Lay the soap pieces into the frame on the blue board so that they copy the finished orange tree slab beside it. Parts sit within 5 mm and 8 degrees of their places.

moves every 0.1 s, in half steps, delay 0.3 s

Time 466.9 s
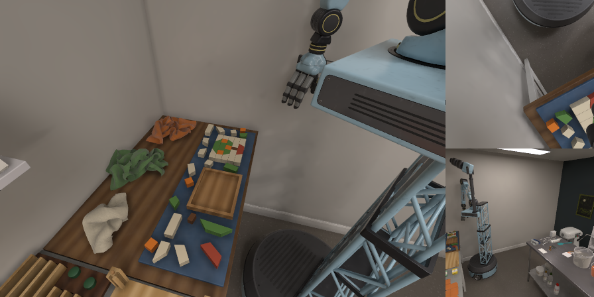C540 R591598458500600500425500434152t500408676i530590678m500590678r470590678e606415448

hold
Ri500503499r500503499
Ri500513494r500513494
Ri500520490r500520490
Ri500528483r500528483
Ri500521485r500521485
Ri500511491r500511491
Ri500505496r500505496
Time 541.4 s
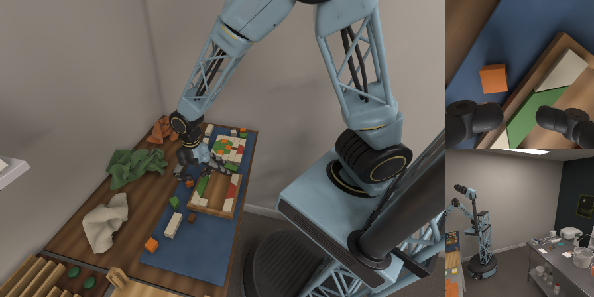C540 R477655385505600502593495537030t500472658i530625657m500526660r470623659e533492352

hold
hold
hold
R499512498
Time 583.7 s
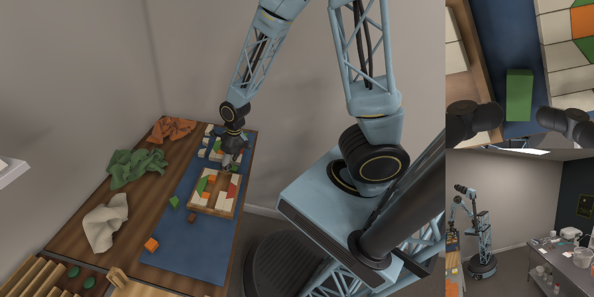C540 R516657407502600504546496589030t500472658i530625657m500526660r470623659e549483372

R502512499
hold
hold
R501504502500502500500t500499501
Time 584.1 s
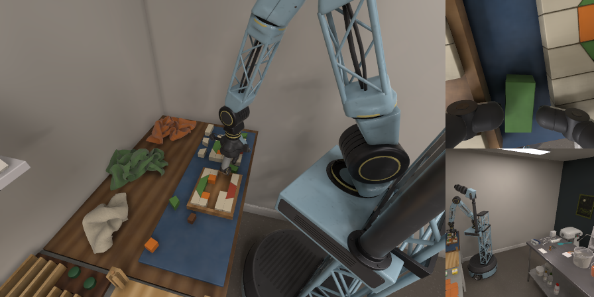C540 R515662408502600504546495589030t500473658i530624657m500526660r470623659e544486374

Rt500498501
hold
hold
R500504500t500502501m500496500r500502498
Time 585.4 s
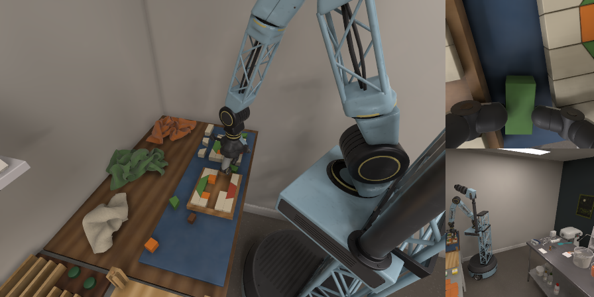C540 R515662407502600503547496588022t500476657i530624657m500521660r470622660e545486375

Ri500493505r500494504
R500494500i500495504m500496499r500493505
R500480500i500497502r500492505
R499460498500496500500t500502499i500495504m500496499r500493504
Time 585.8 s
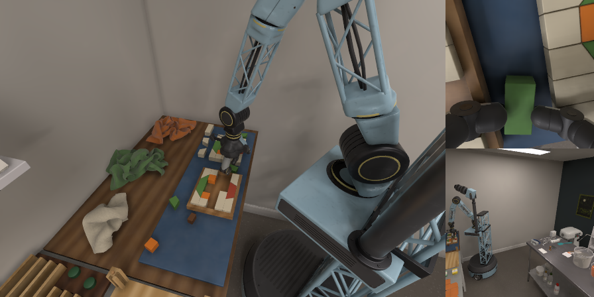C540 R515662408502600503547496588022t500476657i530618662m500521660r470618663e544486375

R496444495500490500500t500503499r500495503
R490444485500474500500r500497502
R479458473500452500500i500501499
R470476463499434498500
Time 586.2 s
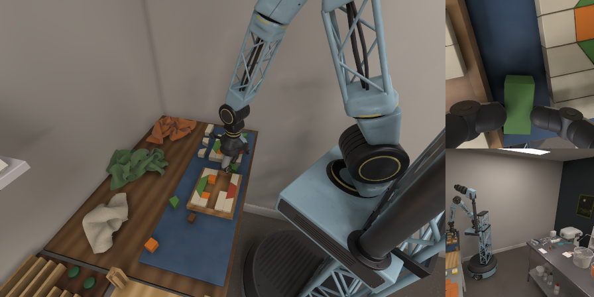C540 R515658407502600504546496589022t500475658i530614666m500520660r470609668e548484373

R465490457499422498500
R460498455500418500500i500498501m500496498r500499501
R462500454500416500500
R463500455500418500500i500496502
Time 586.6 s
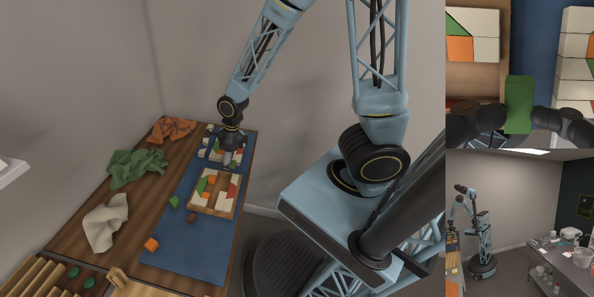C540 R512649403501600504517496598022t500476658i530612667m500520660r470606670e556479369

R463502455499418498500i500496502
R463504455497418500500i500496502
R463506455498416501500
R465510457498420501500
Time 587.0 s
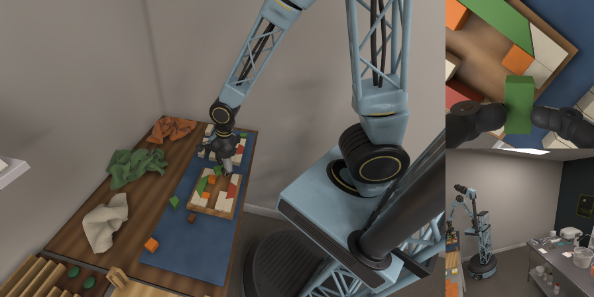C540 R504649393499600504459495591022t500476658i530610668m500520660r470606671e556479369

R469512458498428501500
R474512470499444498500
R484510482500466500500
R494506490498484501500
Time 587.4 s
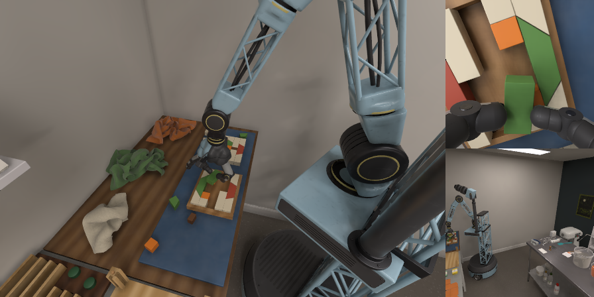C540 R496650384497600503415496552022t500476658i530606670m500520660r470605671e554481372

hold
R501500502
hold
hold
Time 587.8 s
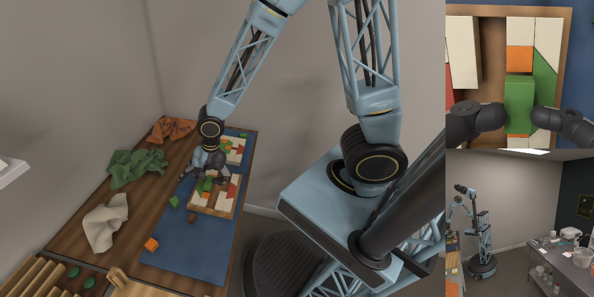C540 R492653379496600502403496526022t500476658i530606670m500520660r470605671e551482374

R501500502499498498500
R501502502500496497500m500497499r500501499
R501506502i500501500r500502499
R500506500i500502499
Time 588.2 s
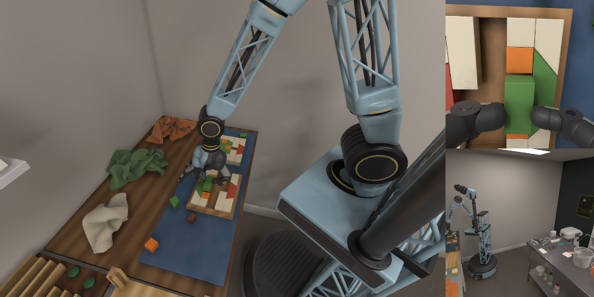C540 R492653379496600501403496526022t500476658i530606670m500520660r470605671e551483375

R501512502r500502499
R501518502r500502499
R500522500
R500520500i500502499
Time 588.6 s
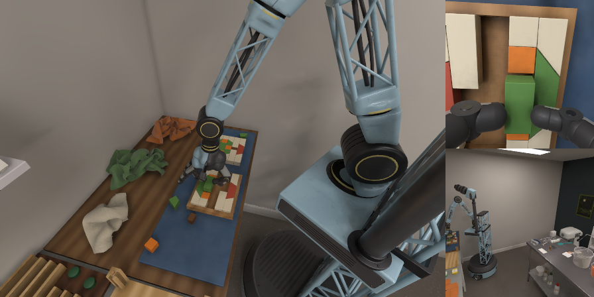C540 R493654379497600501403497524022t500476658i530607670m500521661r470607670e549483375

R498514501r500501499
R498510501
hold
R497502500
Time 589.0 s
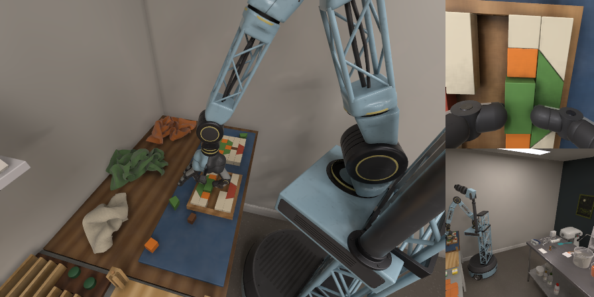C540 R493658379497600501403497524022t500476658i530608669m500521661r470609669e546485375

hold
R498500501
hold
hold
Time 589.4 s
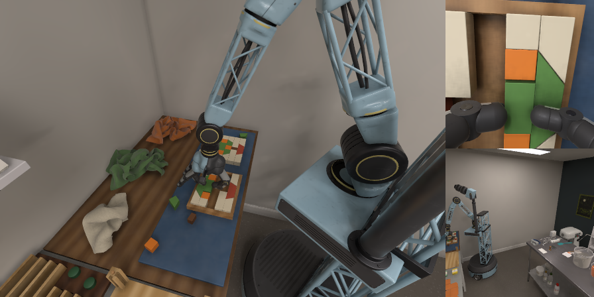C540 R492659379497600501403497524022t500476658i530610668m500521661r470610668e544486376

Rt500502499m500498499
Rt500501500m500499500
R500502500t500499500m500501500
hold
R500500500t500499500m500502500
Rt500498500
Rt500496500m500505501
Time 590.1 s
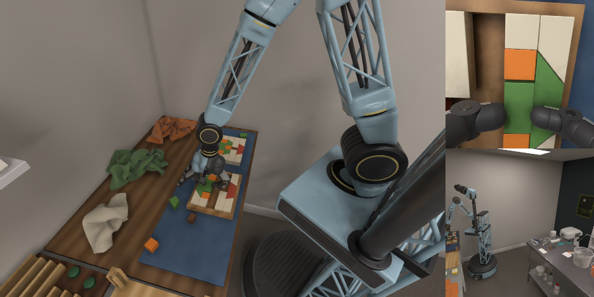C540 R492659380497600501403497524022t500475658i530610668m500520660r470610668e544486376

Rt500497500i500507495m500505500r500507495
R500492500i500508494r500508494
R500482503m500503500
R501472513500510500500i500506496m500501500r500506496
R501468528500524500500i500506496r500506496
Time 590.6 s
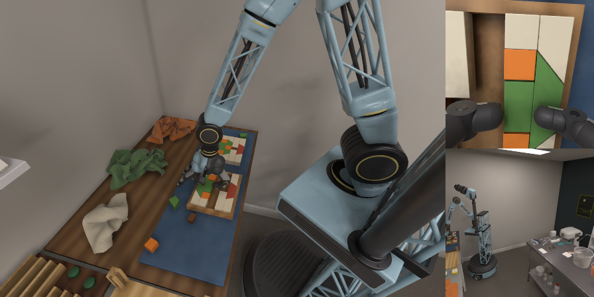C540 R492659380497600501403497524030t500472658i530613666m500525661r470613666e544486376

R498472555500550500500i500505496m500499500r500505496
R496484581500572500500t500501500i500503497
R495494597500586500500i500503497r500503497
R497500603500592500500
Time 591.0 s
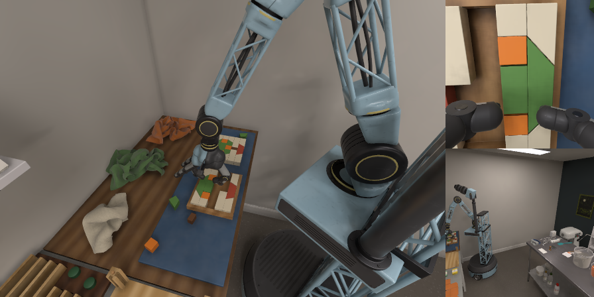C540 R492653383497600501406497535032t500471658i530622659m500526661r470622659e548484376

R497500606501594502500i500505496
R497500606503594500500r500504496
R496500605503594500500i500503497
R496500605503594500500
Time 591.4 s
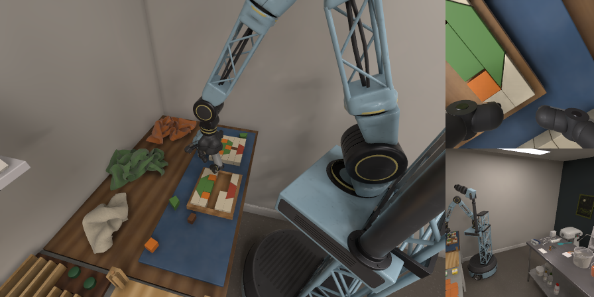C540 R491652403498600502444497583030t500472658i530621660m500526661r470622660e548485378

R497498606503594500500
R497498606503594500500
R494500606503594500500
R494500606503592500500
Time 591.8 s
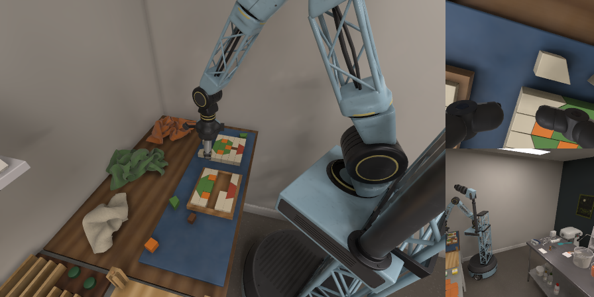C540 R490652425501600503509497600030t500472658i530625657m500526661r470622659e542488381

R497500606503592500500
R497500606503594500500
R496504605503594500500
R496510605503592500500
